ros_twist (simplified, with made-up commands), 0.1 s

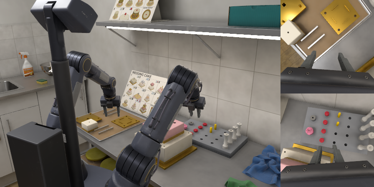R 650 -230 186, 43 1 -90, 0 -100 -1, 30. L 545 241 141, 23 11 -97, 43 -90 0, 64. Base. Camera -572 -590 749, 82 47 -33, 48 -87 -3

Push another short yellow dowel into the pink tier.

right_twist: {linear: {x: 0.199, y: -0.095, z: -0.068}, angular: {x: -0.01, y: -0.10, z: 0.00}}
right_gripper: {position: 0.030}
left_twist: {linear: {x: 0.000, y: 0.000, z: 0.000}, angular: {x: 0.00, y: 0.00, z: 0.00}}
left_gripper: {position: 0.064}
cmd_vel: {linear: {x: 0.000, y: 0.000}, angular: {z: 0.00}}
